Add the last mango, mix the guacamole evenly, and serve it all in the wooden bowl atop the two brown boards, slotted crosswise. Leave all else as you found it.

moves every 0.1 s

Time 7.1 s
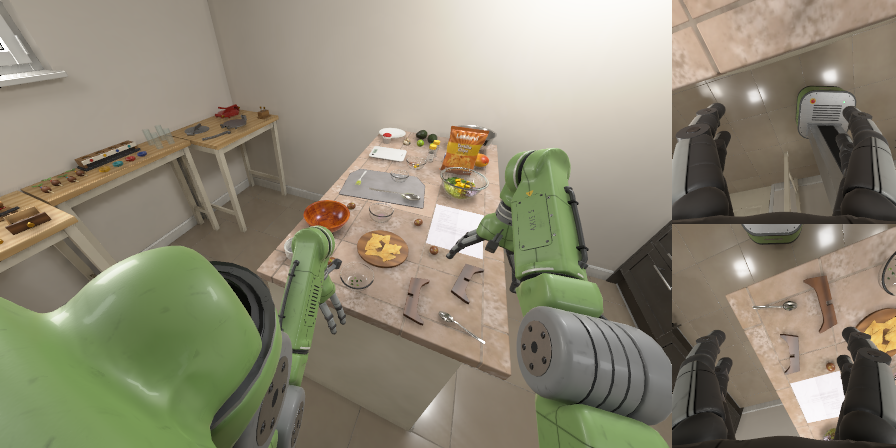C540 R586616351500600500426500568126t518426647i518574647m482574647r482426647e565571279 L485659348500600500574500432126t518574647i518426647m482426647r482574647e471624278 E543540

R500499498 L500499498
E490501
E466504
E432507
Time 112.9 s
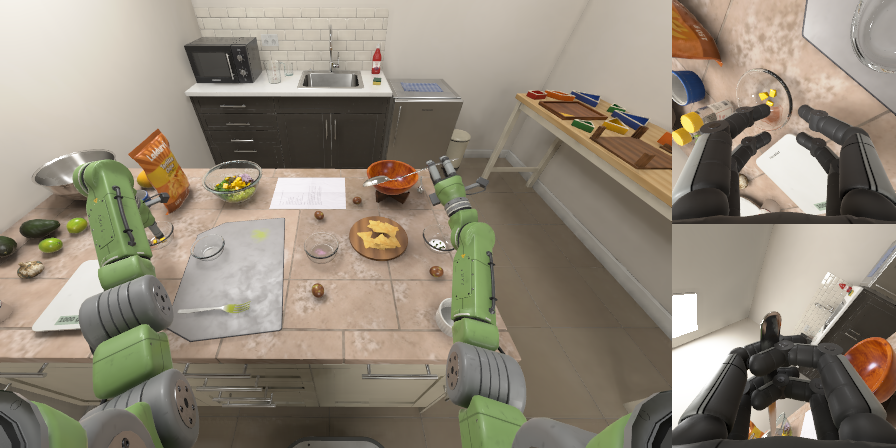C545 R569593411481469593542583536000t519515627i518484596m482480597r482509625e558618278 L359634378475593528562537431030t519523646i518477647m482477647r482523647e414596297 E500545

Rm500494499
R501500499500500501500m500493498
R500499499
hold
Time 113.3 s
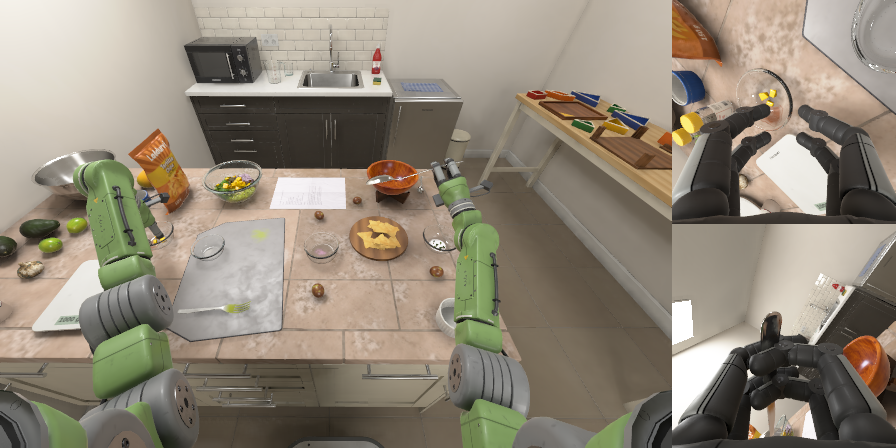C545 R571594410483470594540585534000t519515627i518484596m482479597r482508626e559617277 L360635378475593528562537431030t519523646i518477647m482477647r482523647e414596297 E500545

L501499498
Ri500493499m500499501
hold
R499500499m500498502
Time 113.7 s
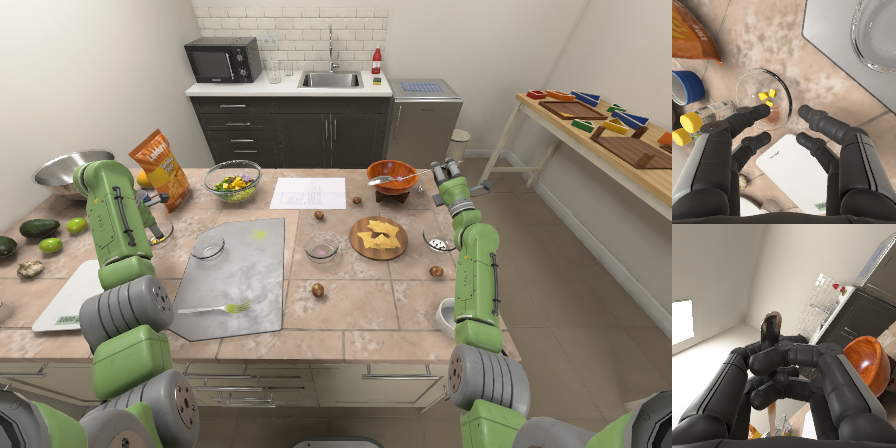C545 R571593410483470594540585534000t519515626i518484596m482480597r482509625e558617278 L360635378475593528562538431030t519523646i518477647m482477647r482523647e414596297 E500545

Rm500496502
Rm500495500
Rm500493499
hold
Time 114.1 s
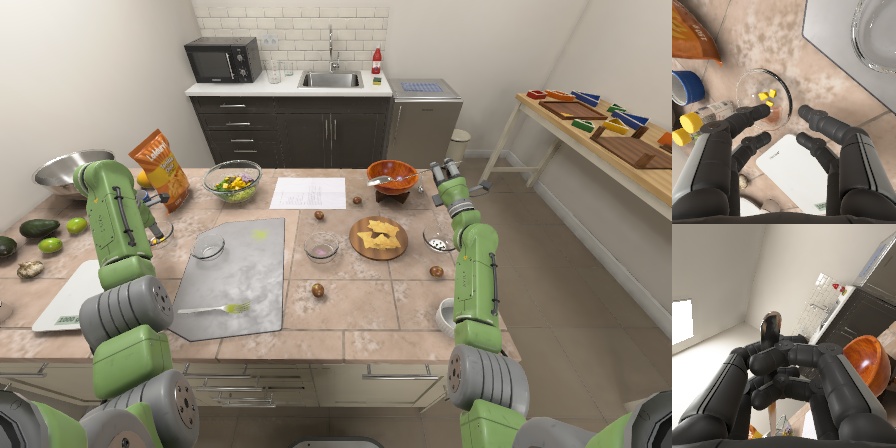C545 R570594410483470594540585534000t519515625i518484596m482480597r482509625e558617277 L360635378475593528562537431030t519523646i518477647m482477647r482523647e414596297 E500545

L501500499
L501506500
L500513501
L499519501
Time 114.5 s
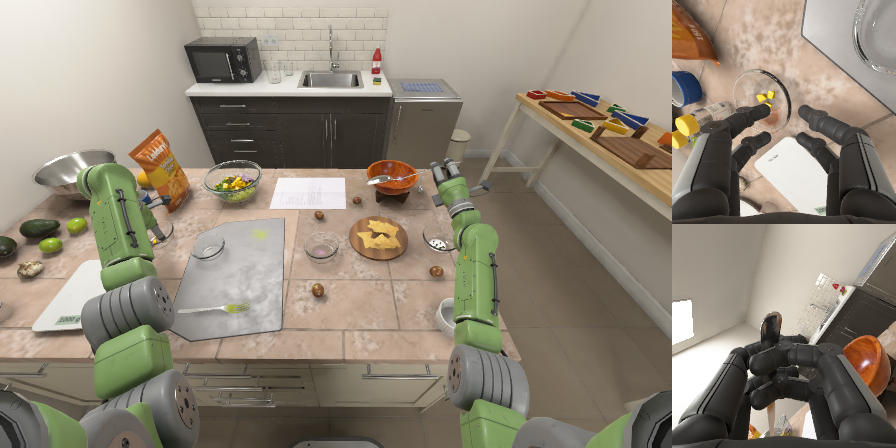C545 R570594410483470594540585534000t519515625i518484596m482479597r482508626e558617278 L359638379475593528562537431030t519523646i518477647m482477647r482523647e414598297 E500545

L499522502
L498521503
L497520503
L497518502
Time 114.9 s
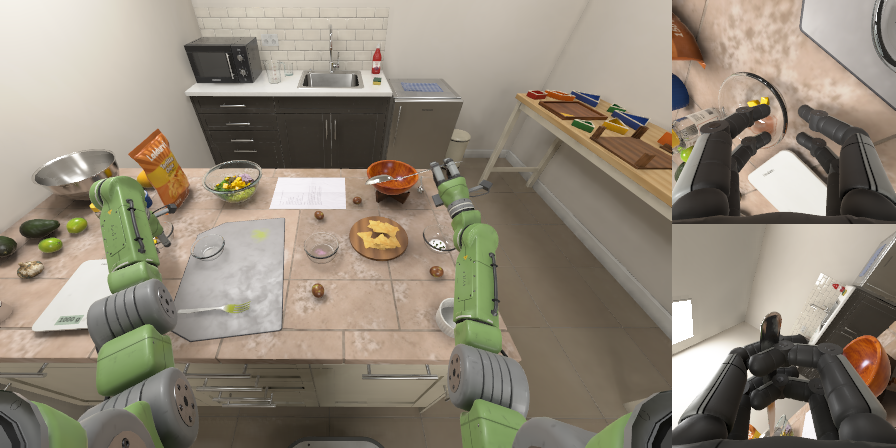C545 R570594410483470594540585534000t519515627i518484595m482479597r482508626e558617277 L358647380475593528562537431030t519523646i518477647m482477647r482523647e414600297 E500545

L498515501
L499510501
L500506500
hold
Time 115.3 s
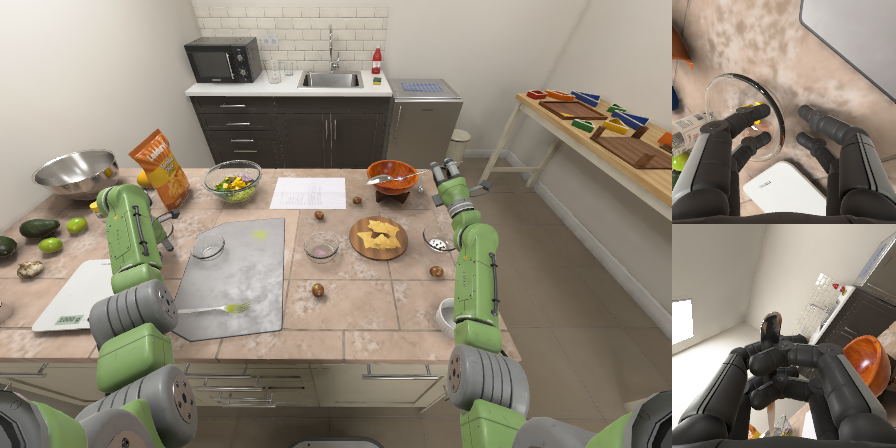C545 R570594410483470594540585534000t519515627i518484595m482479597r482508626e558617277 L357653381475593528562537431030t519523646i518477647m482477647r482523647e414602298 E500545

hold
Rm500499501
hold
Rm500498502 L500499499t500497500i500505500m500504500r500496500
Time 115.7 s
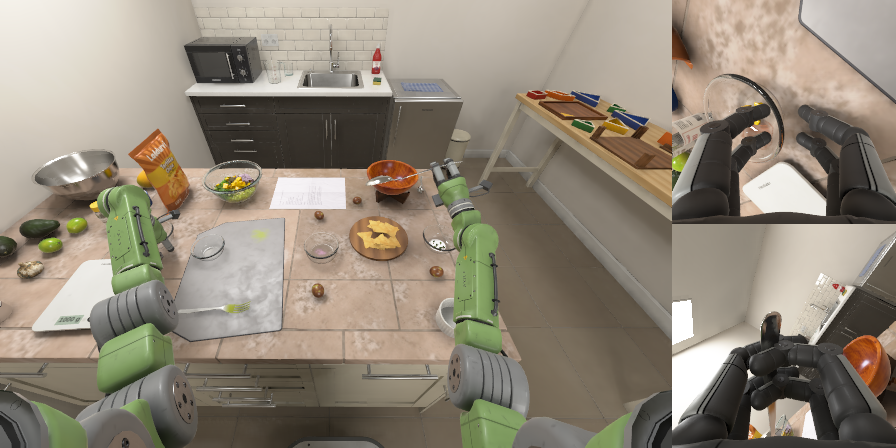C545 R570594410483470594540585534000t519515626i518484596m482480597r482509625e558617277 L357653381475593528562537431030t519523646i518477647m482477647r482523647e414602298 E500545

Rm500496502 Lt500495500i500506500m500505500r500495500
Rm500494500 Li500506500m500505500r500495500
Rm500493499 Lt500495500i500506500m500505500r500495500
Rm500498501 Lt500496500i500506500m500505500r500495500
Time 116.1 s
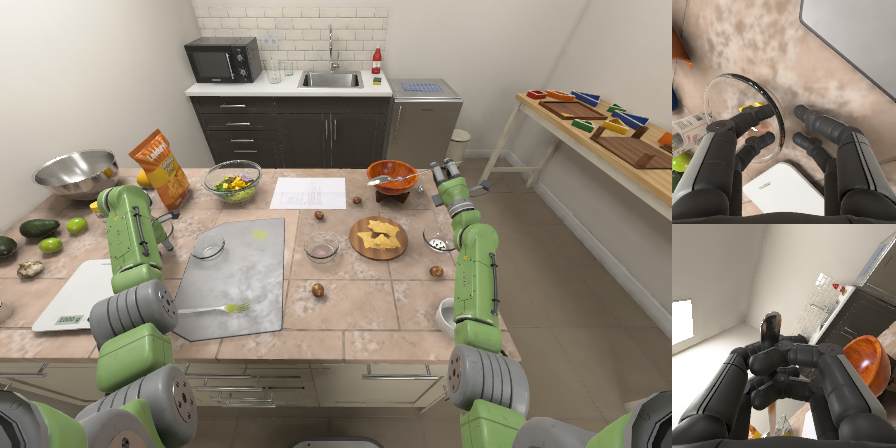C545 R570594410483470594540585534000t519515625i518484596m482479597r482508625e558617277 L357653381475593528562537431018t519518646i518483647m482482647r482518647e414602298 E500545

Rm500497502 Lt500496500i500506500m500505500r500495500
Rm500496502 Lt500496500i500501499m500505500r500495500
Rm500495501 Lt500496500m500505500r500495500
Rm500494500 Lt500496500m500505500r500494500
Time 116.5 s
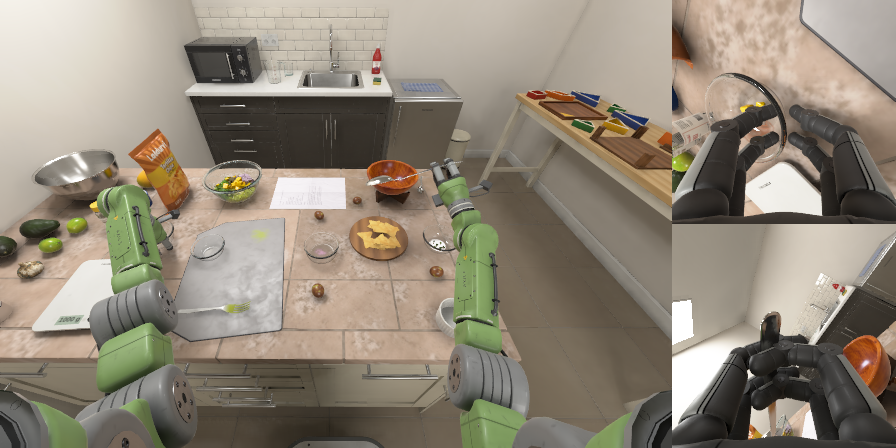C545 R570594410483470594540585534000t519515625i518484596m482480597r482509625e558617277 L357653381475593528562538431010t519512646i518486647m482487647r482512647e414602298 E500545

Rm500493499 Lt500496500m500500499r500494500
Lt500496500m500499499r500494499
Rm500499501 Lt500496500
Ri500493499m500498501 Lt500496500r500497500
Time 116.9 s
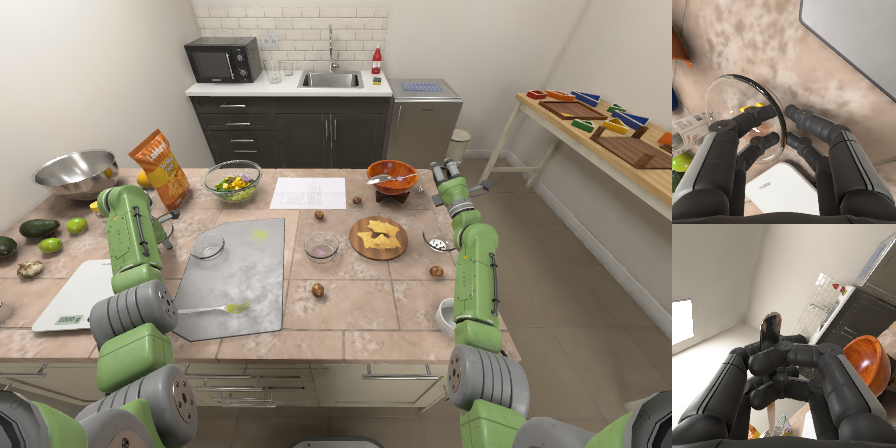C545 R570594410483470594540585534000t519515627i518484595m482479597r482508626e558617277 L357653381475593528562537431006t519507646i518485646m482487646r482507647e414602298 E500545

Rm500498502 Lt500498499i500505499m500505499r500495498
Rm500496502 Lt500493496i500513495m500514495r500487494
Rm500495500 Lt500488493i500522490m500522490r500479488
Rm500494499 L501498499t500486492i500522489m500523488r500477486
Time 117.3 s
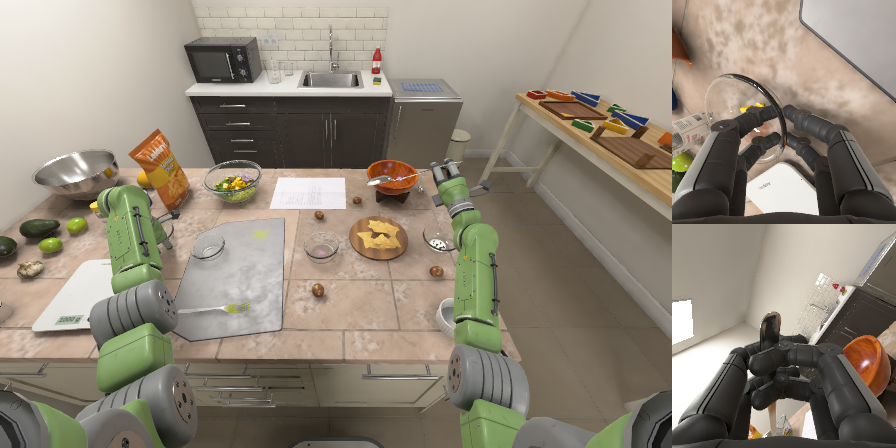C545 R570594410483470594540585534000t519515627i518484595m482480597r482509625e558617277 L357653381475593528562537431001t519505645i518488645m482490646r482505646e414602298 E500545

Li500520490m500521489
Lm500521489r500478487
R501499498m500498501
Rm500497502
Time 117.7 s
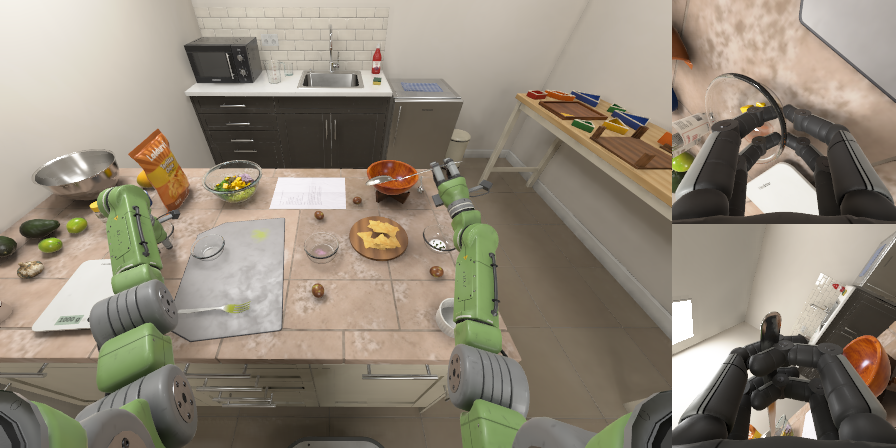C545 R570594410483470594540585534000t519515626i518484595m482480597r482509625e558617277 L357653381475593528562537431000t519505645i518489645m482490646r482504646e414602298 E500545

hold
Rm500495501
Rm500494500
Rm500493499
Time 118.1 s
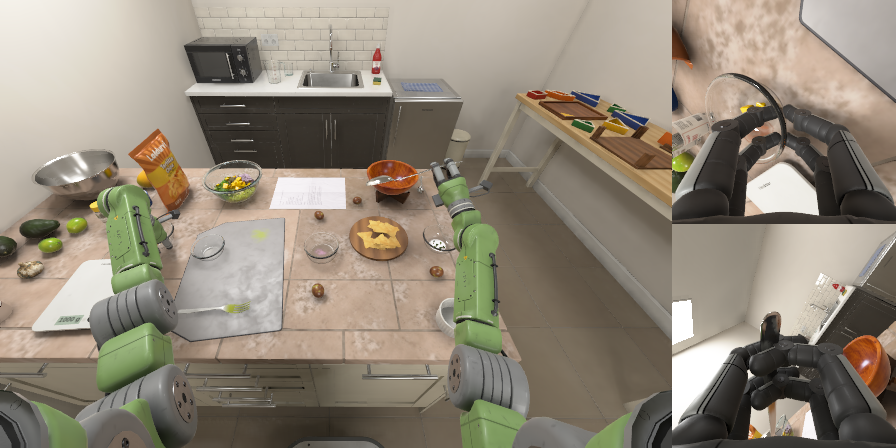C545 R570594410483470594540585534000t519515625i518484595m482479597r482509625e558617277 L357653381475593528562537431000t519505645i518489645m482490646r482504646e414602298 E500545

hold
hold
Rm500499501
Rm500498502
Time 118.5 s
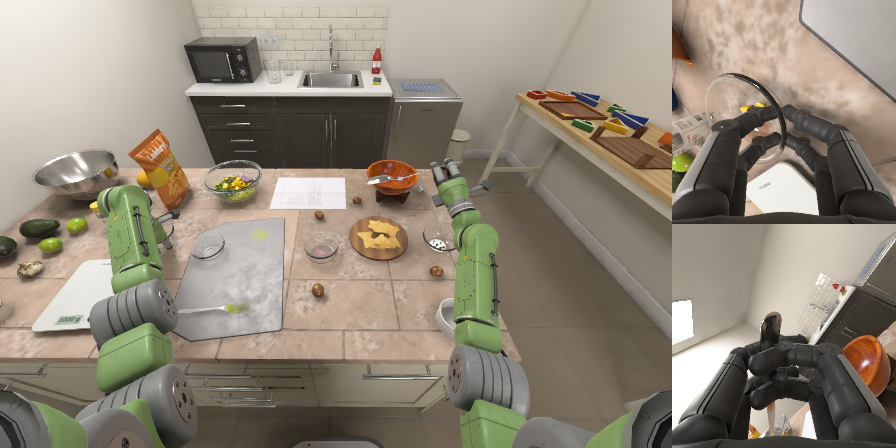C545 R570594410483470594540585534000t519515625i518484595m482479597r482508626e558617277 L357653381475593528562537431000t519505645i518489645m482490646r482504646e414602298 E500545

R499499494 L501497499
R495499479m500496502 L501494499
R491499465m500495501 L501488498
R489498460m500494499 L500479497
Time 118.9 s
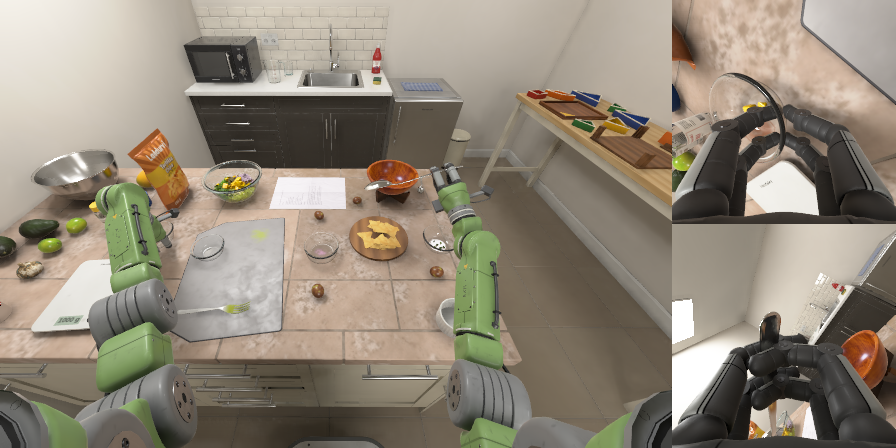C545 R568594402483471594540585534000t519515627i518484595m482480597r482509625e556619269 L357651381475593528562537431000t519505645i518489645m482490646r482504646e414601298 E500545

R490497464 L500471497
R495498479m500498501 L502466499500501500500
Rm500497502 L507467501500504500500
L519474503500511500500t499488493m500522488
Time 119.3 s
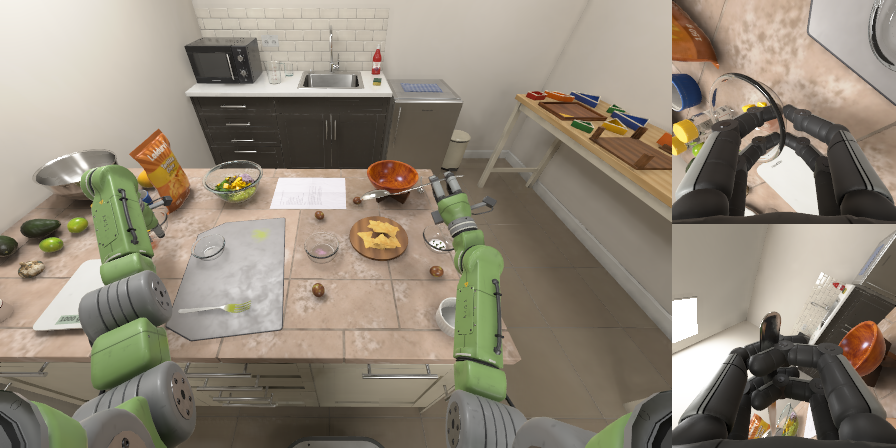C545 R565593394483471594540585534000t519515627i518484595m482480597r482509625e554620262 L358638382476593528561537430000t519504645i518489645m482490646r482504646e414595300 E500545

Rm500495501 L531482504500518500500
Rm500494500 L539486505500523500500
Rm500493499 L542487505500526500500
L543488504500526500500
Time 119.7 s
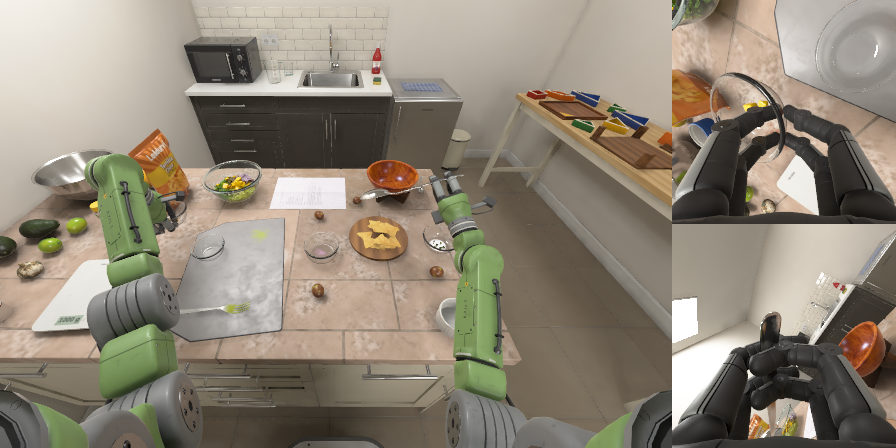C545 R565594394483470594540585534000t519515626i518484595m482479597r482508626e553620261 L374632384486593534535537414000t519505645i518489645m482490646r482504646e418596297 E500545

Rm500499501 L544489505500526500500
Rm500498502 L544490506500527500500
L544490507500527500500
Rm500496502 L544490507500527499500
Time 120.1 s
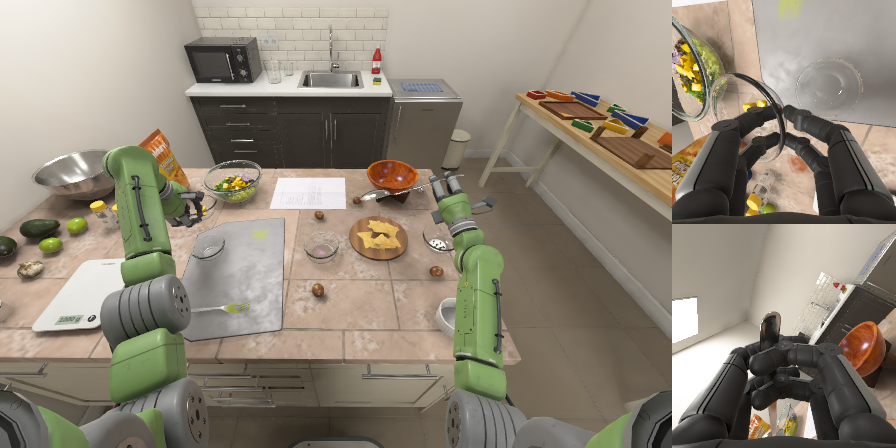C545 R565594394483470594540585534000t519515625i518484595m482480597r482509625e553620261 L393628387499593537499537407000t519505645i518489645m482490646r482504646e423595297 E500545

Rm500495500 L543489506500527499500
Rm500494499 L543489506501527499500
L543489506501527500500
L543489506500526500500
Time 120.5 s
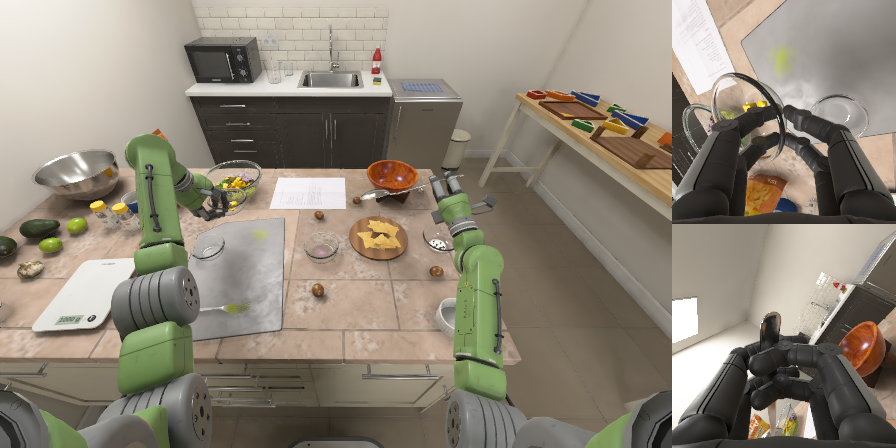C545 R565594394483470594540585534000t519515625i518484595m482480597r482509625e553620261 L411623390514593535463538415000t519505645i518489645m482490646r482504646e427592300 E500545

Rm500498501 L544489506500526499500t500489494
Rm500497502 L543489506500526499500
L543489507500527500500
Ri500493499m500495501 L543489507500527500500
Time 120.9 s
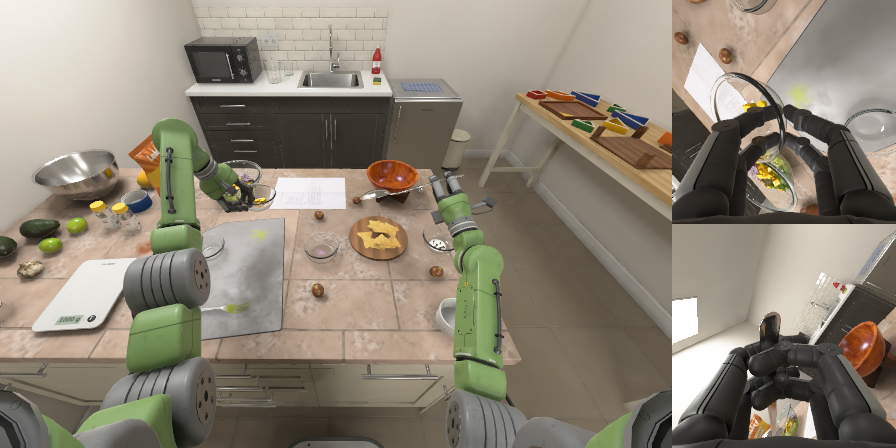C545 R565594394483470594540585534000t519515627i518484595m482480597r482509625e553620261 L430619394527593526433537436000t519505645i518489645m482490646r482504646e432586306 E500545

Rm500494500 L543489506500526499500
Rm500493499 L543489506500526499500
L543489506501526500500
L543488506501526500500
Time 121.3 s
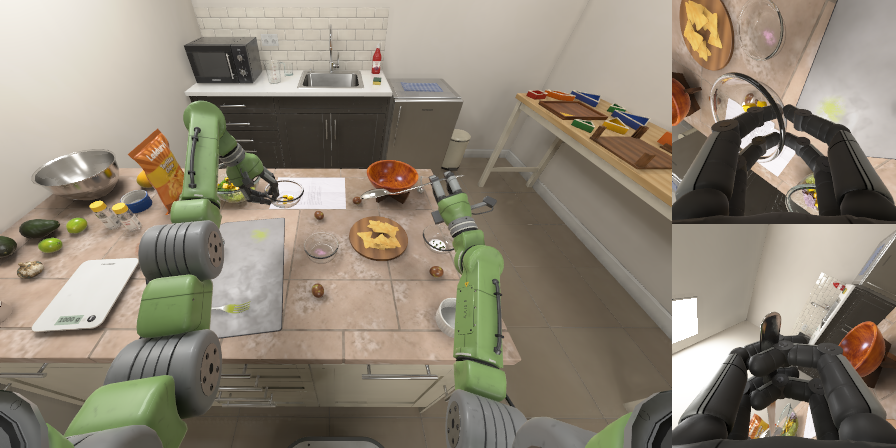C545 R565594394483470594540585534000t519515627i518484595m482479597r482508626e553620261 L450615397535593513413537467000t519505645i518489645m482490646r482504646e438577314 E500545

Rm500499501 L540489506500524499500
Rm500498502 L532491505500519499500m501523487
L522494502501513500500
Rm500496502 L510496499501506500500
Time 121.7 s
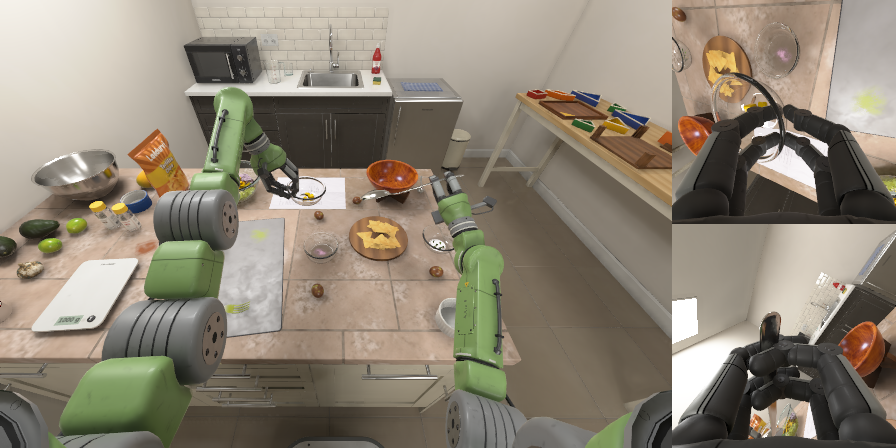C545 R565594393483470594540585534000t519515626i518484595m482480597r482509625e553620261 L464612399537593502407537494000t519505645i518489645m482490646r482504646e444567321 E500545

Rm500495501
Rm500494499
hold
Rm500498501
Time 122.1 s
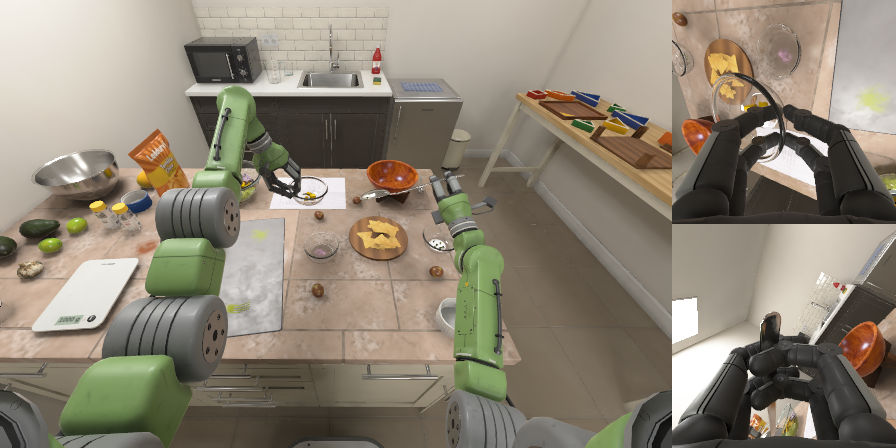C545 R565593393483470594540585534000t519515626i518484595m482479597r482509625e553620261 L464612399537593502407537495000t519505645i518489645m482490646r482504646e445567322 E500545

Rm500497502
hold
Rm500495501 L499499498
Rm500494500
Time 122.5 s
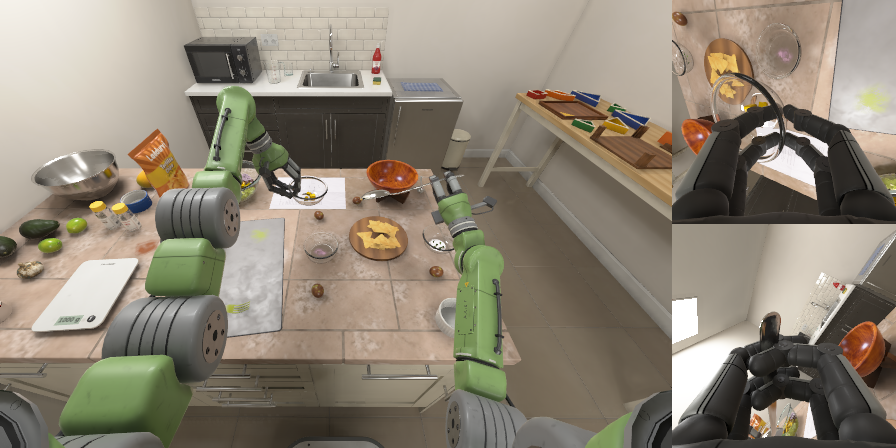C545 R565594393483470594540585534000t519515625i518484595m482480597r482509625e553620261 L464612399537593502407537495000t519505645i518489645m482490646r482504646e444567321 E500545

Rm500493499
Lt499489495i501520490m501523487r501479488
hold
Rm500499501 B499498501
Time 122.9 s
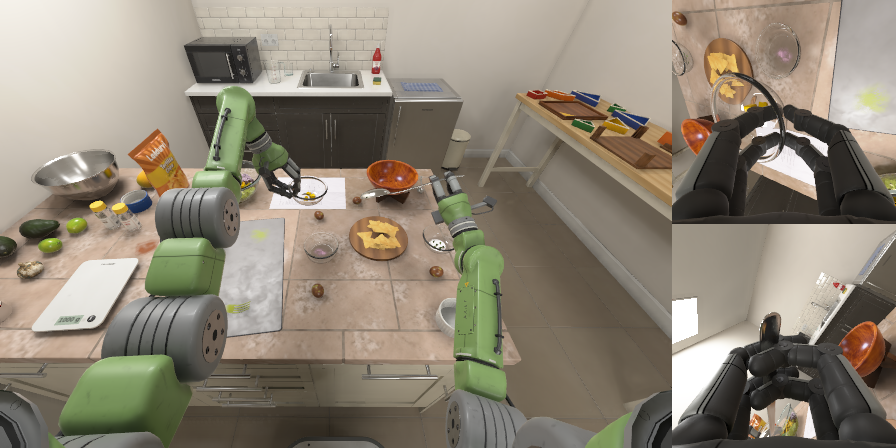C545 R565594393483470594540585534000t519515626i518484595m482479597r482508626e553620261 L464612399537593502407537495000t519505645i518489645m482490646r482504646e444567322 E500545

Rm500498502 B498493503
R500499498 B497487506
R502499498500500501500m500496502 B496482509
Rm500495501 B495476512
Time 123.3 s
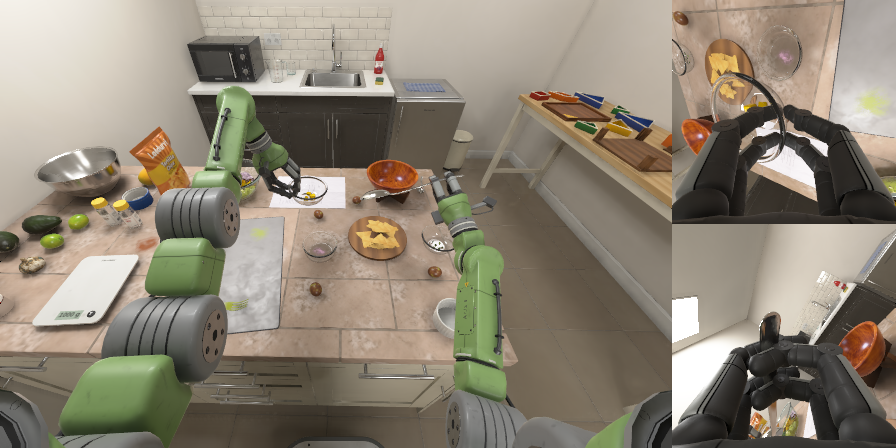C545 R565593393483470594540585534000t519515627i518484595m482480596r482509625e554620260 L464612399537593502407537495000t519505645i518489645m482490646r482504646e445567321 E500545

Rm500494499 B494470515
B493464518
Rm500498501 B492460521
Rm500497502 B491456523
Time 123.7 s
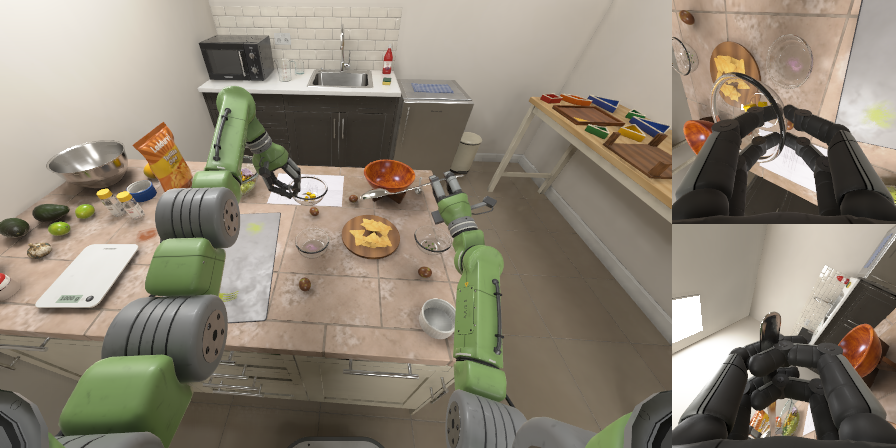C545 R565594393483470594540585534000t519515626i518484595m482480597r482509625e553620261 L464612399537593502407537495000t519505645i518489645m482490646r482504646e445567321 E500545

B490451525
Rm500495501 B489447526
Rm500494500 B488443528
Rm500493499 B488441530
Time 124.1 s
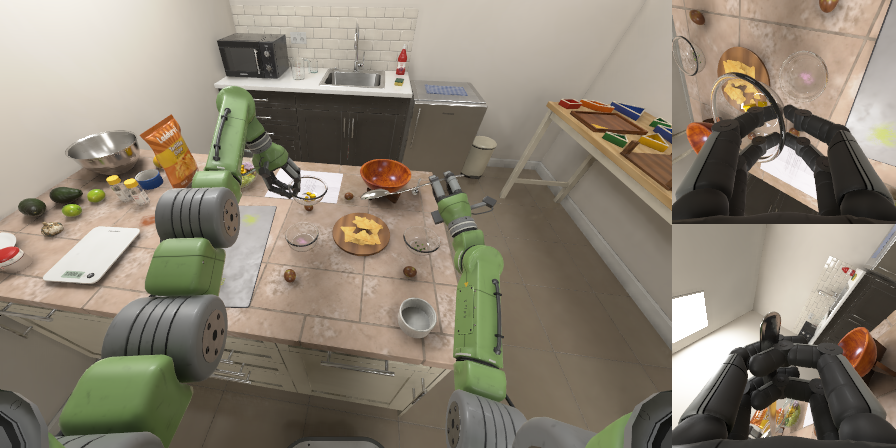C545 R565593394483470594540585534000t519515625i518484595m482480597r482509625e554620261 L464612399537593502407537495000t519505645i518489645m482490646r482504646e445567322 E500545

B488438532
B487436532
Ri500493499m500499501 B487434533
Rm500498502 B487433534
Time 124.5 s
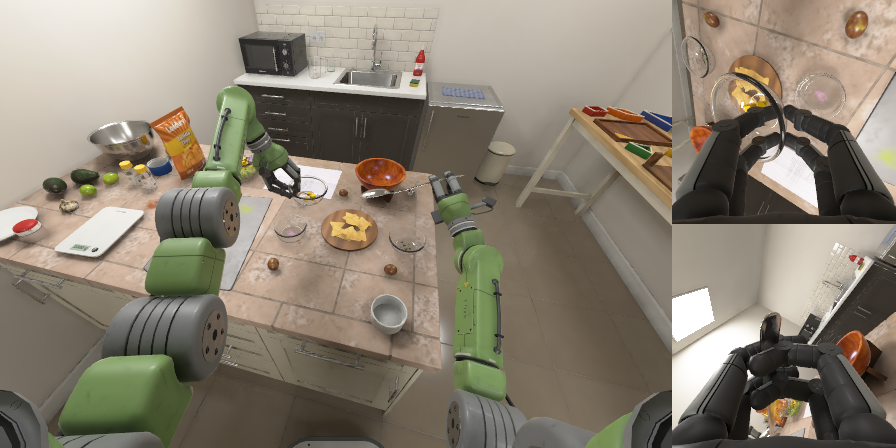C545 R565594394483470594540585534000t519515625i518484595m482479597r482508626e553620261 L464612399537593502407537495000t519505645i518489645m482490646r482504646e445567322 E500545

B487432534
Rm500496502 B486433534
Rm500495501 B487433534
Rm500494499 B487434533
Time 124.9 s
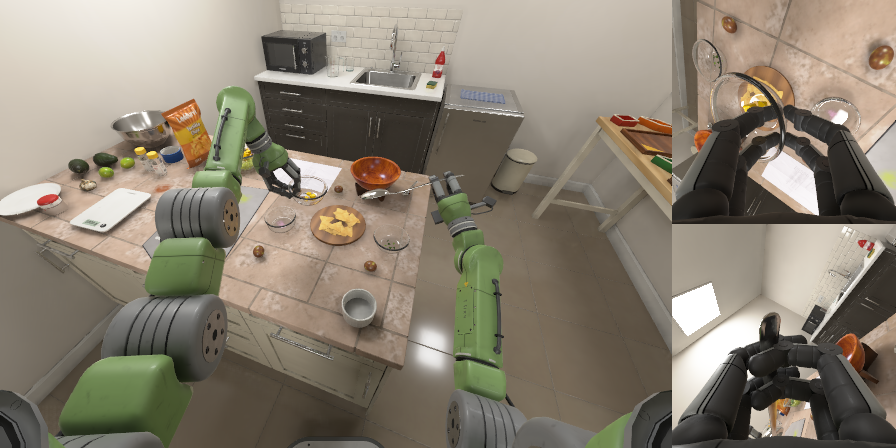C545 R565594394483470594540585534000t519515626i518484595m482480597r482509625e553620261 L464612399537593502407537495000t519505645i518489645m482490646r482504646e444567322 E500545

Lt499489495m501524487r501479488 B487436532
Rm500498501 B487439531
Rm500497502 B488441530
B489444529
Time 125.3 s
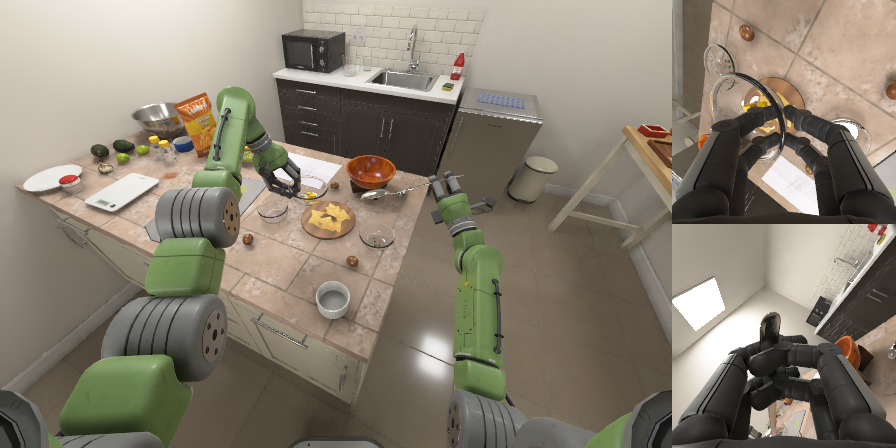C545 R565594394483470594540585534000t519515626i518484595m482480596r482509625e553620261 L464612399537593502407537495000t518505645i518489645m482490646r482504646e444567322 E500545

Rm500495501 B490447527
Rm500494500 B490451524
Rm500493499 B491456522
B492461520
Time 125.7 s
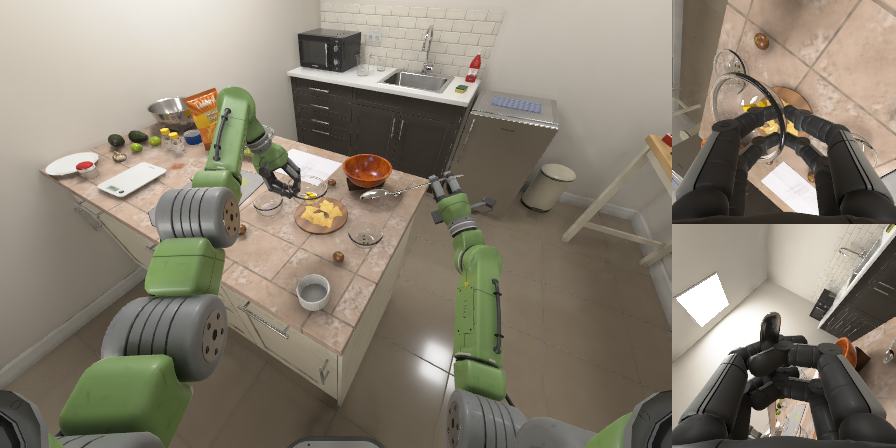C545 R565594394483470594539585534000t519515626i518484595m482479597r482508625e552620261 L464612399537593502407537495000t518505645i518489645m482490646r482504646e443567322 E500545

L497499497500501499500 B493465518
Rm500499501 B493471515
Rm500498502 L498499498 B495477512
Rm500497503 B496482509
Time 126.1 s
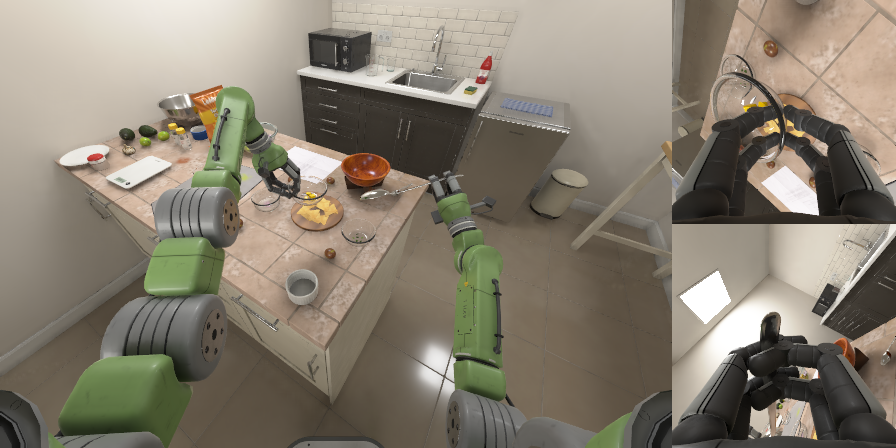C545 R565594394483470594539585534000t519515625i518484595m482480596r482509625e552620261 L464612399537593502407537496000t518505645i518489645m482490646r482504646e443567322 E500545

Rm500496502 B497488506
Rm500495501 B498494503
Rm500494499 B500498501
B502497501
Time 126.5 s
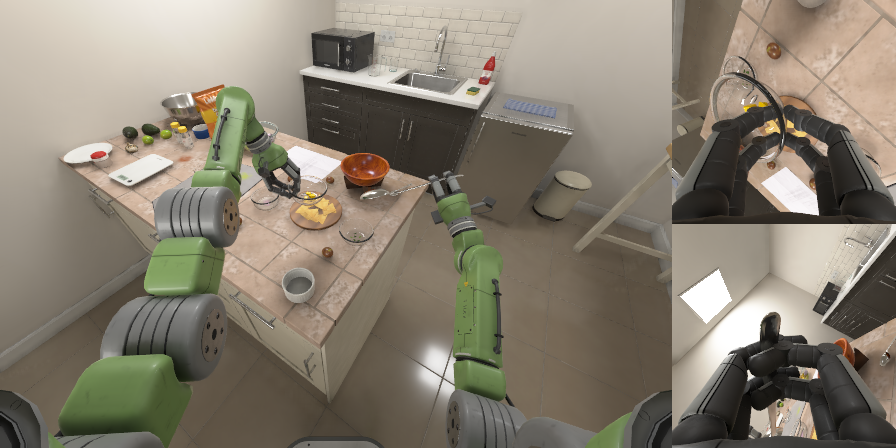C545 R565594394483470594539585534000t519515625i518484595m482480597r482509625e552620261 L464612399537593502407537496000t518505645i518489645m482490646r482504646e444567322 E500545

Rm500498501 B503494503
Rm500497502 B503491505
B504487507
Rm500495501 Lm501524486 B506484508
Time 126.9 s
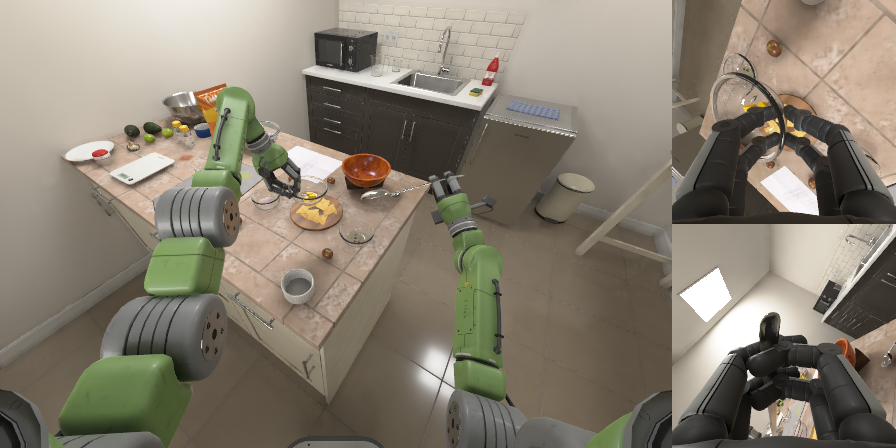C545 R565594394483471594540585534000t519515626i518484595m482480596r482509625e554620261 L464612399538593501407538496000t518505645i518489645m482490646r482504646e445567322 E500545

Rm500494500 B507481510
Rm500493499 B508478511
B509475513
B511473515
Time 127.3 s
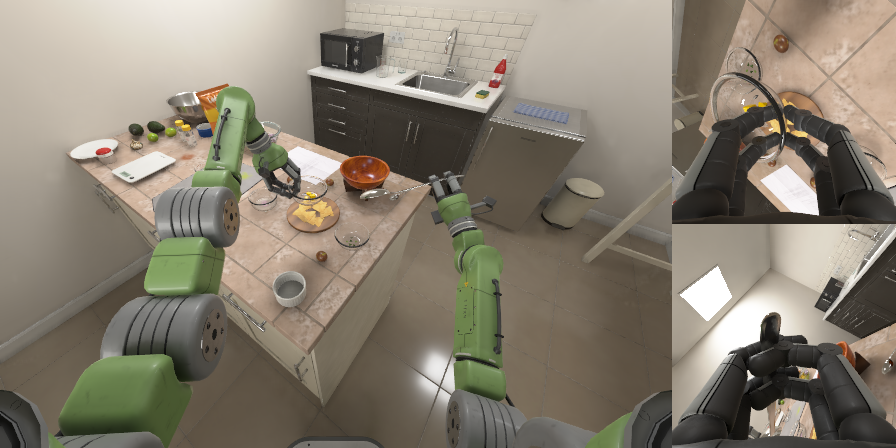C545 R565594394483470594540585534000t519515626i518484595m482479597r482508626e553620261 L464612399538593502407538496000t518505645i518489645m482490645r482504646e445567322 E500545

Rm500499501 B512470516
Rm500498502 B513467517
Rm500497503 B513464519
Rm500496502 B515462521
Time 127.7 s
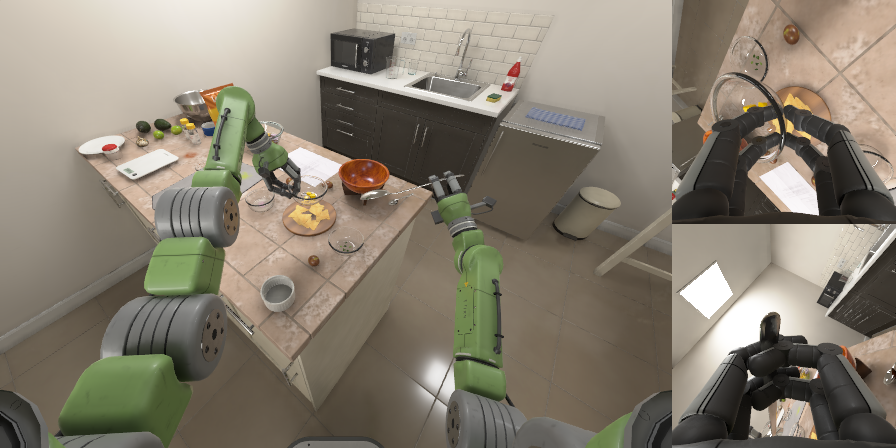C545 R565594394483470594540585534000t519515626i518484595m482480596r482509625e553620261 L464612399538593502407538496000t518505645i518489645m482490645r482504646e445567322 E500545

Rm500495501 B516459522
Rm500494499 B517457523
B518454524
Rm500498501 B519452525
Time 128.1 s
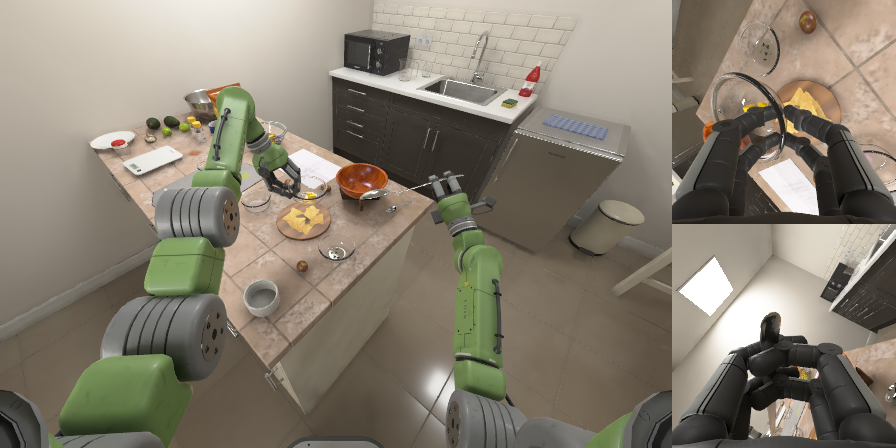C545 R565594394483470594540585534000t519515625i518484595m482479597r482509625e553620261 L464612399538593502407538496000t518505645i518489645m482490645r482504646e445567322 E500545

Rm500497502 B520450527
B520448528
Rm500495501 B521446529
Rm500494500 B522444530
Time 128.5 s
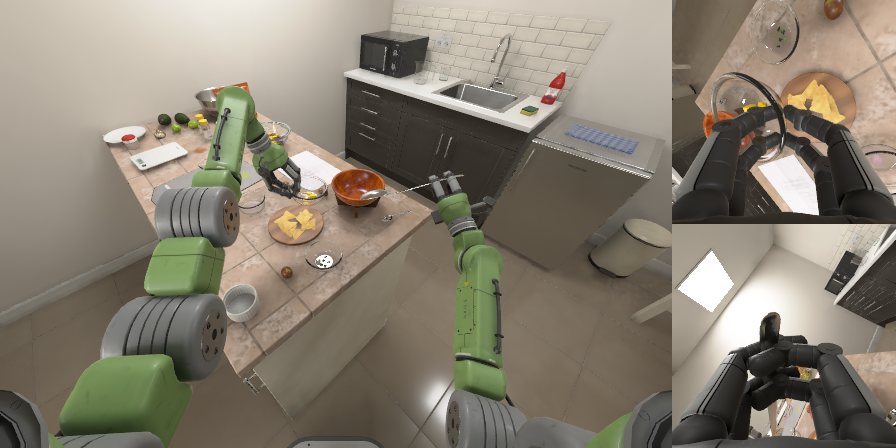C545 R565594394483470594540585534000t519515625i518484595m482480596r482509625e553620261 L464612399538593502407538496000t518505645i518489645m482490645r482504646e444567322 E500545

Rm500493499 B523442531
B524441531
R501500499 B524440532
Rm500499501 B525438533
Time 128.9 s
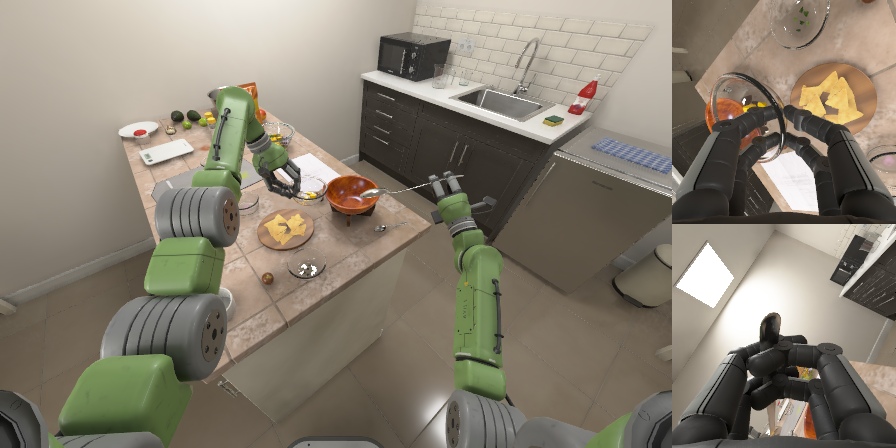C545 R565594394483470594540585534000t519515626i518484595m482479597r482508626e553620261 L464612399537593502407538496000t518505645i518489645m482490645r482504646e444567322 E500545

Rm500498502 B526436534
Rm500497503 B526435535
Rm500496502 B526434535
Rm500495501 B527433536
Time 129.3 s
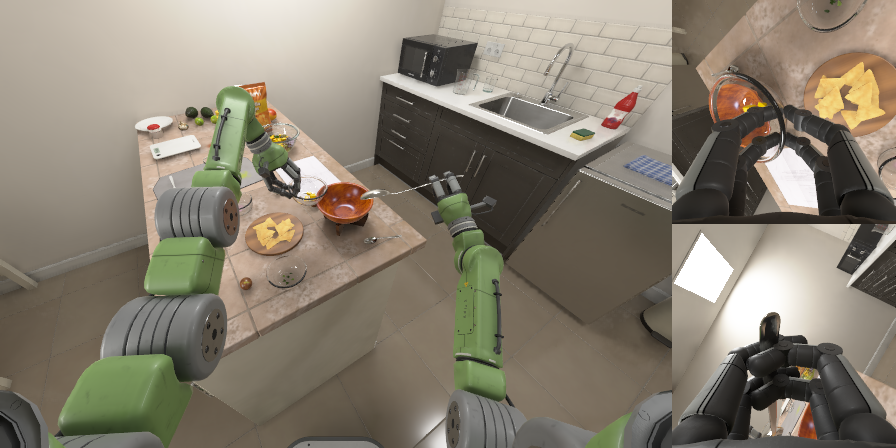C545 R565594394483470594540585534000t519515626i518484595m482480597r482509625e553620261 L464612399538593502407538496000t518505645i518489645m482490645r482504646e444567322 E500545

Rm500494499 B527433536
B527433536
Rm500498501 B528432536
Rm500497502 B528431537
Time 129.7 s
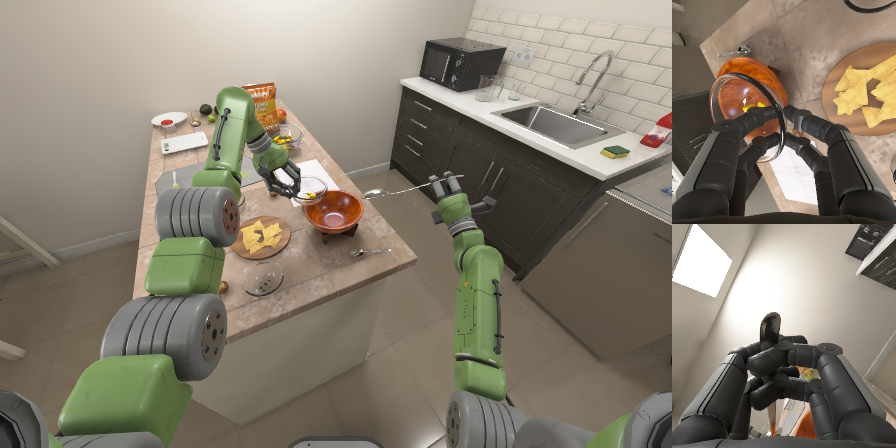C545 R565594394483470594540585534000t519515626i518484595m482479596r482509625e553620261 L464612399538593502407538496000t518505645i518489645m482490645r482504646e444567322 E500545

B528431537
Rm500495501 B528431537
Rm500494500 B528431537
Rm500493499 B528431537
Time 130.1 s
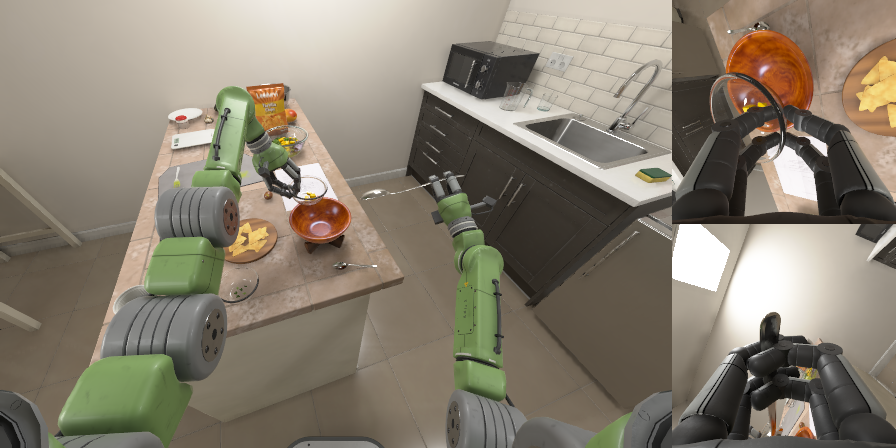C545 R565594394483470594540585534000t519515625i518484595m482479597r482509625e553620261 L464612399537593502407537496000t518505645i518489645m482490645r482504646e444567322 E500545

L499499498 B528432537
B527432536
Ri500493499m500499501 B527433535
Rm500498502 B527434535
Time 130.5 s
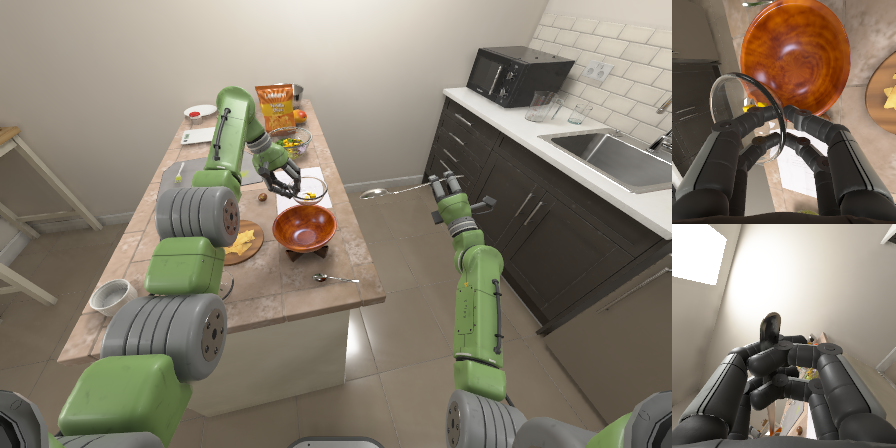C545 R565594394483470594540585534000t519515625i518484595m482479597r482508626e553620261 L464612399537593502407538496000t518505645i518489645m482490645r482504646e444567322 E500545

Rm500497503 B526435535
Rm500496502 B526435535
Rm500495501 B525437534
Rm500494499 B525438533
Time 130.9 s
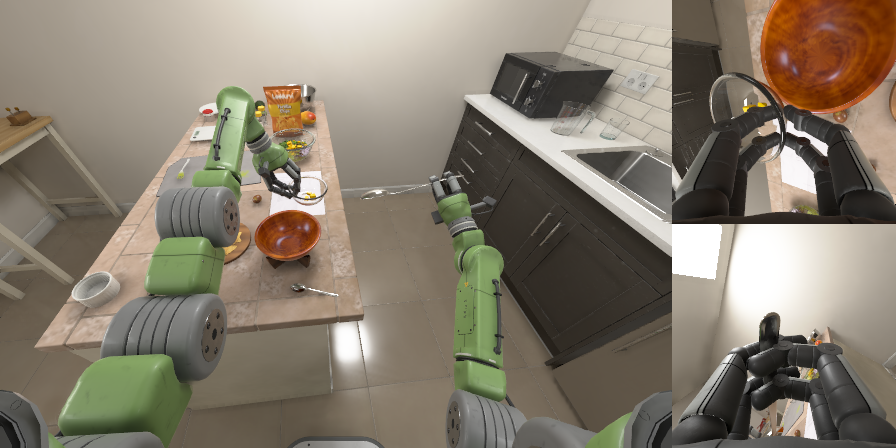C545 R565594394483470594540585534000t519515626i518484595m482480597r482509625e553620261 L464612399537593502407537496000t518505645i518489645m482490645r482504646e444567322 E500545

B524439533
Rm500498501 Lt500489495i500519491m500525485 B524441532
Rm500497502 B523443531
B522444529
